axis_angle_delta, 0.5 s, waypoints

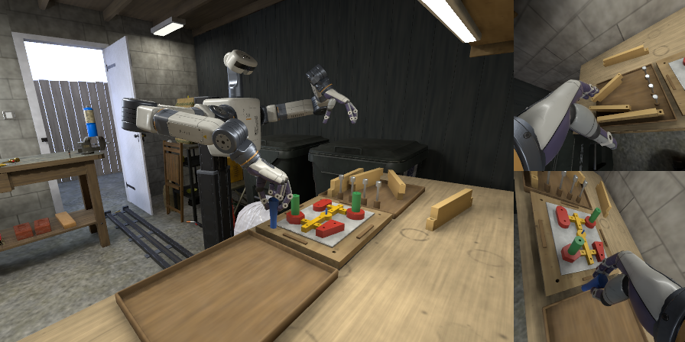R 443 -505 122, 0 0 -100, 89 45 0, 18, tips 15 31 124, 24 63 125, 6 64 125, -10 43 56, -22 42 51. L 527 46 314, 0 0 -100, -100 0 0, 96, tips 15 12 123, 21 -106 124, 4 -106 125, -13 -107 122, -28 -104 102. Base. Camera 695 -1107 384, -43 87 -24, 90 44 -4

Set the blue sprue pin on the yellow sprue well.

right position: 9.3 13.2 3.3; rotation: 0.10 -0.71 -0.70 0.7; gripper: 0.4; thumb: 0.2 1.8 -0.6; index: -0.1 -0.8 -0.2; middle: 0.0 -0.8 -0.3; ring: 0.0 0.0 0.0; little: 0.1 -0.1 0.1
left position: 0.0 0.0 0.0
